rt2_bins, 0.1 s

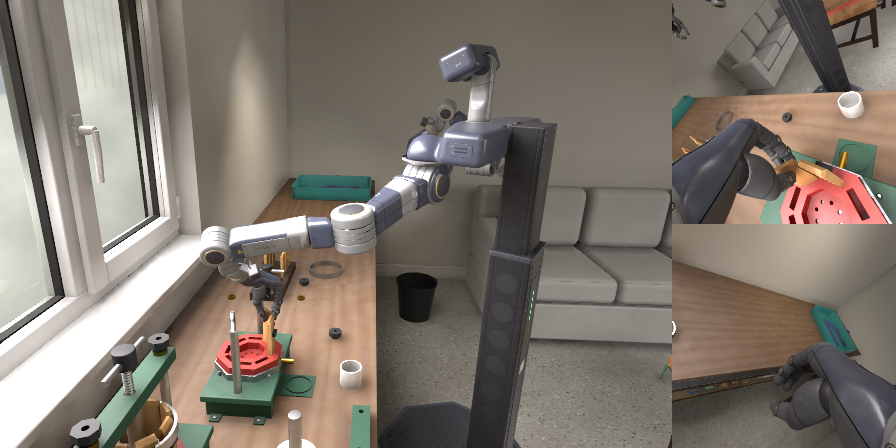R 397 -376 404, 0 0 -100, 99 -17 0, 16, tips 15 31 124, 23 63 126, 6 62 126, -10 40 66, -22 39 59. L 308 570 174, -1 -2 -100, 17 98 -2, 5, tips 15 -36 124, 24 -56 126, 6 -57 125, -10 -43 56, -22 -41 51. Base. Camera -405 1281 735, 56 -77 -31, -81 -59 1

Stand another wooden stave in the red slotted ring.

0 128 128 128 128 128 128 213 128 128 128 128 128 128 128 128 128 128 128 128 128 128 128 128 128 127 128 128 128 244 127 132 129 129 126 129 128 126 129 128 128 128 128 128 128 128 128 128
